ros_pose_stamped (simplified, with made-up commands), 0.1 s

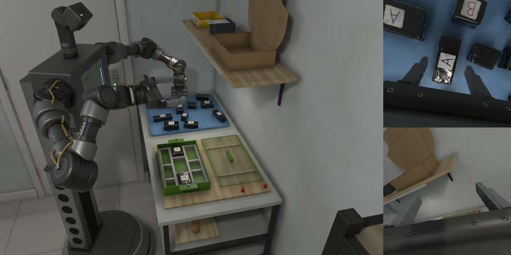R 536 -200 1435, 84 53 -7, 50 -82 -27, 110. L 386 693 903, -6 29 -96, 98 19 0, 74. Base. Camera 719 -1170 1919, -11 83 -55, 99 13 0
right_pose: {position: {x: 0.5356, y: -0.2001, z: 1.4349}, orientation: {x: -0.724, y: -0.104, z: -0.623, w: 0.278}}
right_gripper: {position: 0.1100}
left_pose: {position: {x: 0.3863, y: 0.6931, z: 0.9034}, orientation: {x: -0.628, y: -0.764, z: -0.092, w: 0.115}}
left_gripper: {position: 0.0739}
base: {forward: 0.0000, left: 0.0000, turn_left: 0.000}

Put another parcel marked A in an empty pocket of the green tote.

right_pose: {position: {x: 0.5357, y: -0.2000, z: 1.4349}, orientation: {x: -0.724, y: -0.104, z: -0.623, w: 0.278}}
left_pose: {position: {x: 0.3852, y: 0.6950, z: 0.8832}, orientation: {x: -0.628, y: -0.764, z: -0.092, w: 0.115}}
